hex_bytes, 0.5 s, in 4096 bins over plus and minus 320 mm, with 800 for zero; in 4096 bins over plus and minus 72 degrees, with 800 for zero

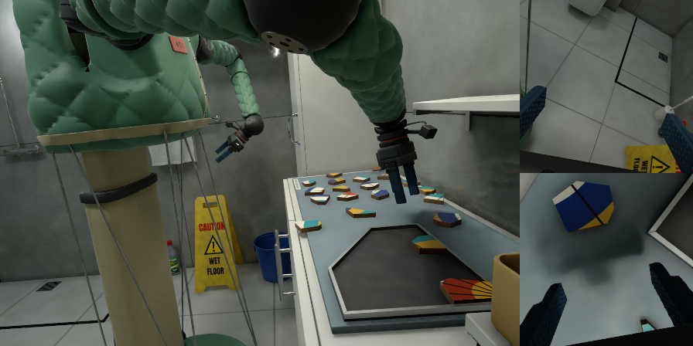R 328 234 707, 14 97 -20, -68 -5 -73, 80. L -206 183 1371, -84 55 1, -12 -20 97, 110. Camera 305, -2 20 98, 99 11 0

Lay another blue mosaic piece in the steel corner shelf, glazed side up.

6984907839048345114538008007FF800800800000
